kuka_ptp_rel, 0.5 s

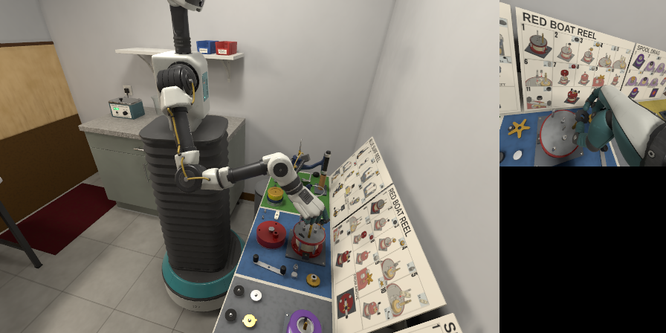R joints 10 29 100 12 -73 54, 511 -410 165, 20 21 -96, 73 -68 0, 14, tips 17 26 107, 18 66 108, 6 45 63, -10 42 56, -22 42 51. Torso joints 425. Base. Camera 334 -1015 712, -6 86 -51, 100 8 2

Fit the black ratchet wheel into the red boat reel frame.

PTP_REL {A1 -0.28, A2 -0.30, A3 -2.76, A4 1.39, A5 2.08, A6 -0.28}
GRIP(0.0)
